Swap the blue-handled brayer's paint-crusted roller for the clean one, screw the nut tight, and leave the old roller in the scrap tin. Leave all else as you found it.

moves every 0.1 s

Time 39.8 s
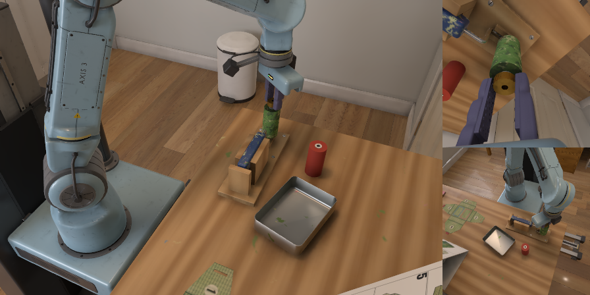C542 R526623422500600500447500585023e453544396

R497500497500451500500
R498501496500451500500
R498500495501451500500
R499500495501450500500
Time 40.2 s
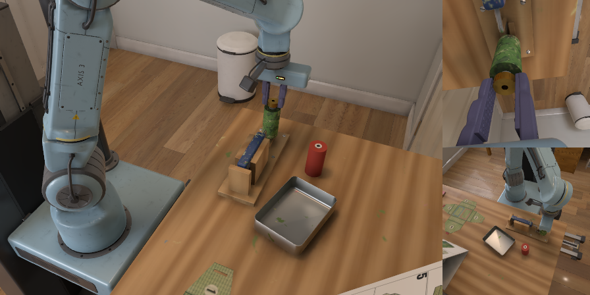C542 R524623421500600500404500528023e453543393

R500500495500451500500
R501500495500451500500
R502500495501450499500
R503500495501451499500
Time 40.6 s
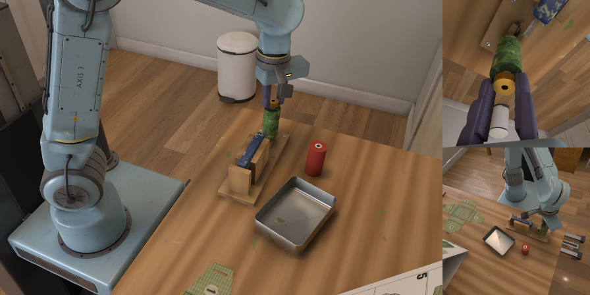C542 R524623419500600500411500454023e453543391

R503500496500457500500
R503500497500464500500e501500501
R502500498501478500500
R501500499500491499511
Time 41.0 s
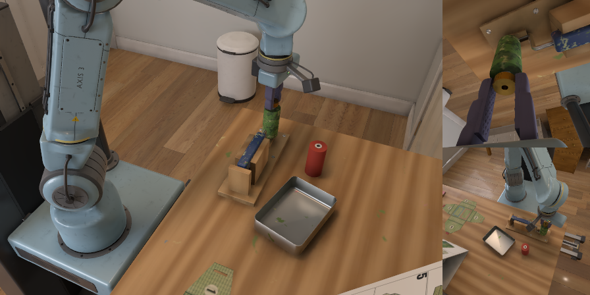C542 R525623417500600500445500416023e454543391

hold
R500500500500500500500
hold
hold
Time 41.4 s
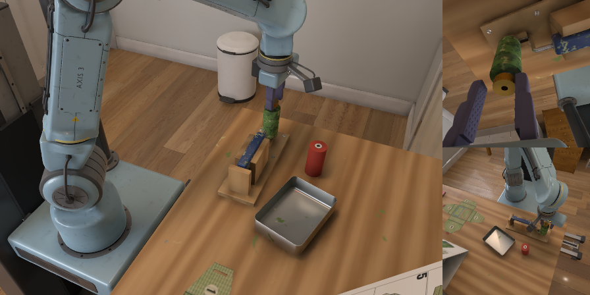C542 R525623417500600500447500415034e454543391

R498500499500507500500
R496499498500517500500
R495499500500529500500
R495499503500540500500
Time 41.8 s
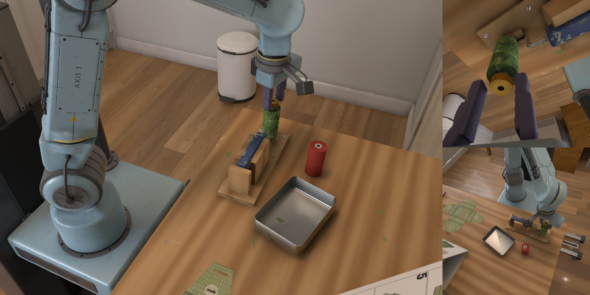C542 R524622417500600500427500431034e452543391

R496500506500546500500
R497500507499548499500
R499500507499547500500
R500500507500548500500
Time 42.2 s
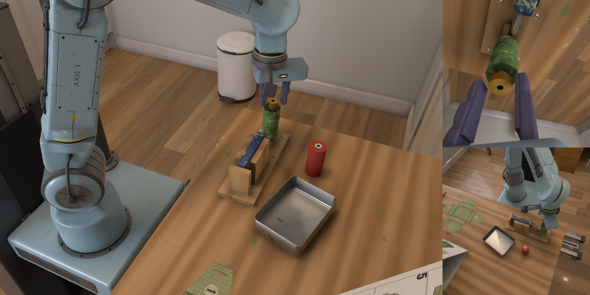C542 R523622420500600500400500495034e451543393

R502500506500547500500
R502500507499548500500
R503500506499549500500
R504500506499550500500
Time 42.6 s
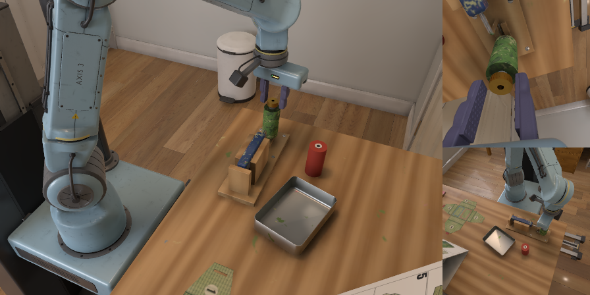C542 R524622422500600500422500563034e452543394

R506500505500550500500
R507501504500550500500
R507500502499550500500
R507500501499552500500
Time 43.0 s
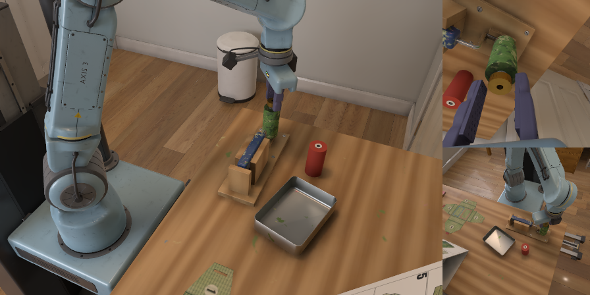C542 R526622424500600500486500599034e454544397

R508500499500553500500
R507500498500552500500
R507500497499553500500
R506500495499554500500e501502509
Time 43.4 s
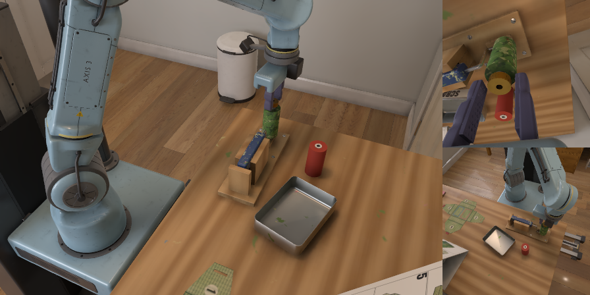C542 R530622423500600500561500579034e456545399

R505500494500554500500
R503500493500555499500
R502501492499555500500
R500500493499554500500
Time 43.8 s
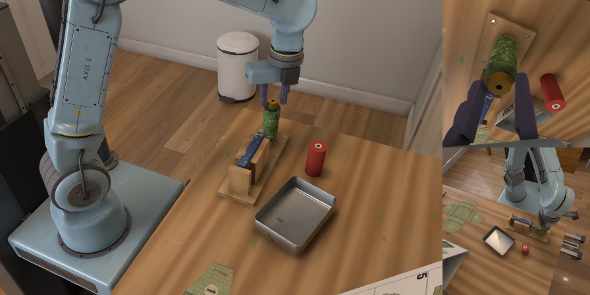C542 R531622420500600500600500509034e456546402

R499500493500554500500
R497500493500553500500
R497500494500550500500
R496500495499544500500
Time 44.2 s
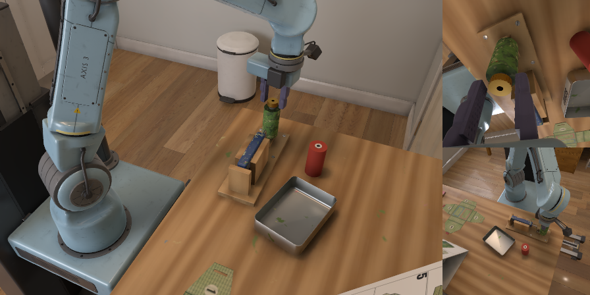C542 R530622417500600500576500435034e454545403

R496500496500534500500
R498500499500518500500
R499500499500506499500
hold
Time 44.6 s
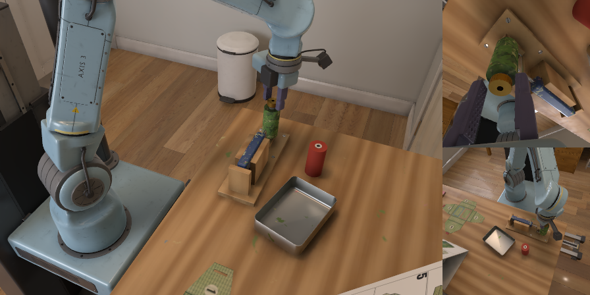C542 R529622416500600500552500414034e453545403

R500500500500500500500
hold
hold
R498500502500500500497
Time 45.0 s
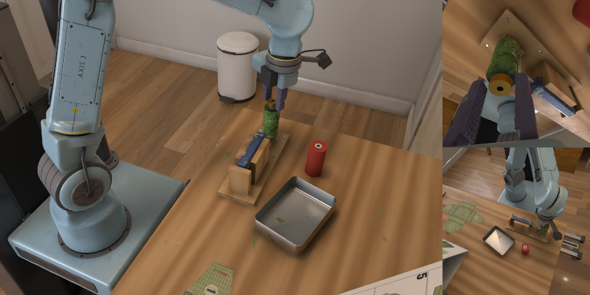C542 R529622416500600500552500414034e453545403

R497501503
R498501503500500500467
hold
hold
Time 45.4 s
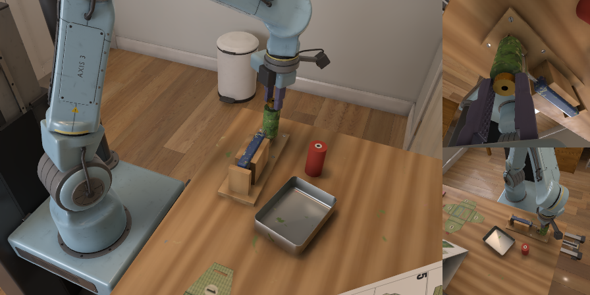C542 R528623417500600500551500414023e453545403

hold
hold
R500500500500497500500
R501500501500485500500
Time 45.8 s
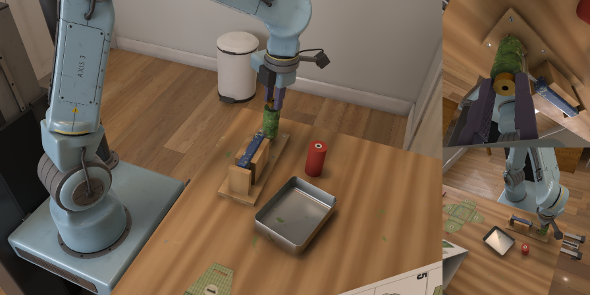C542 R528623418500600500553500415022e453545403

R502500501500471500500
R503500502500458500500
R503500503500451500500
R503500504500448500500
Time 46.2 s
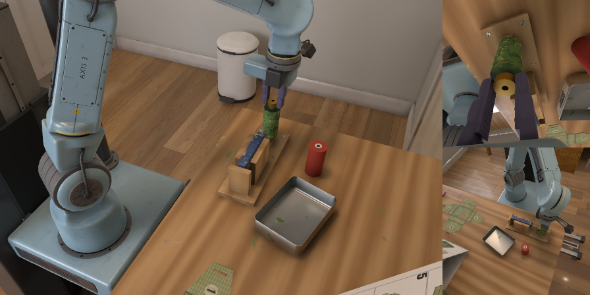C542 R529623419500600500591500458022e454545402

R502500505500447500500
R501500505501446500500
R500500504501447499500
R499500504500448499500
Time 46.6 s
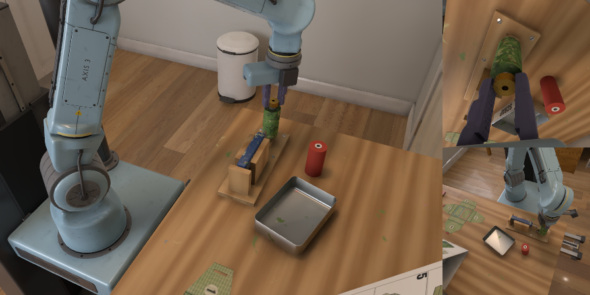C542 R530623421499600500594500535022e455545400

R497500504500446499500
R497500503501447500500
R496500502501447500500
R496500501500447499500
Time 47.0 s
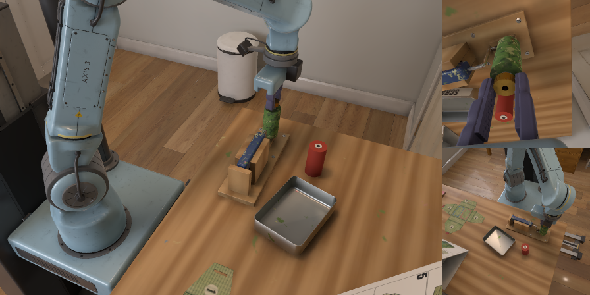C542 R528623422499600500540500592022e455545398

R495500500500447499500
R496500500500449500500e496498498
R496500499500450500500e496499498
R496500498501448500500e496499496
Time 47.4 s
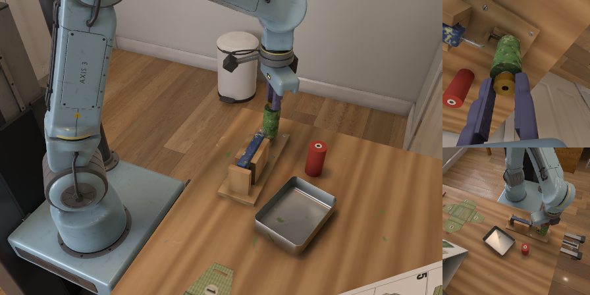C542 R526623422500600500464500593022e454544396

R496500497501449500500
R497500496500449499500
R498500496500450499500
R499500495500450500500
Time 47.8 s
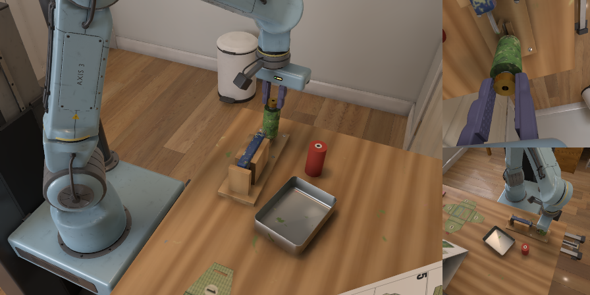C542 R524623421500600500409500542022e453544394

R500500495500451500500
R500500495501452500500
R501500495501452499500
R502500495501451499500
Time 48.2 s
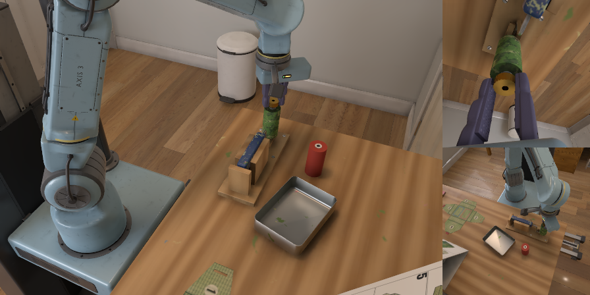C542 R524622419499600500404499471022e453543392

R503500495500451499500
R503500496500453500500
R503500497500458501500
R503499498501466501500
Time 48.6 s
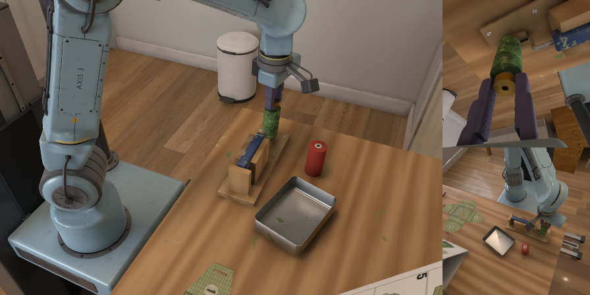C542 R526622417500600500446500416022e454544390

R502497499501479500500
R500494500
R500492500
R500492500
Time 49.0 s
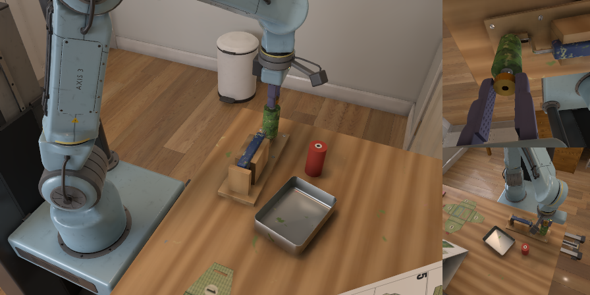C542 R526620417500600500462500407022e453543390

R500495500
hold
hold
R502493500
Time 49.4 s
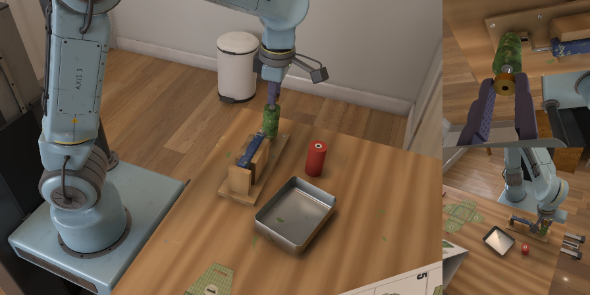C542 R526619417500600500462500407022e453543389

R505488500500501500500
R515494500500502500500
R528505500499503500500
R536519501500504500500
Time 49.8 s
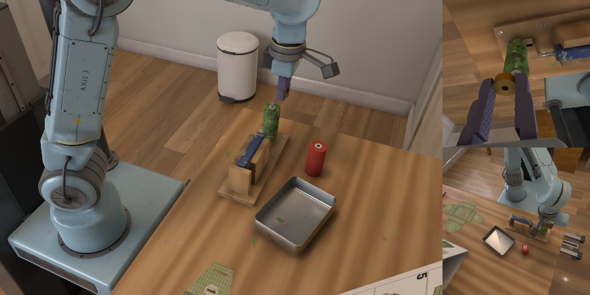C542 R533617417500600500460500409022e459545390

R536528501500505500500
R533536500500505500500e536517507
R527541500500505499500
R519544501500504499500
